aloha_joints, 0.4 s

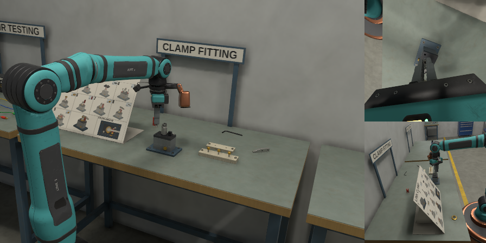R joints 10 -11 107 0 84 48, 539 -88 993, 0 0 -100, 85 52 0, 8. Camera -683 -714 1482, 87 36 -34, 40 -91 5
[0.181, -0.187, 1.867, -0.004, 1.460, 0.838, 0.07]

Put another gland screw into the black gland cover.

[0.180, -0.188, 1.916, -0.003, 1.409, 0.839, 0.00]
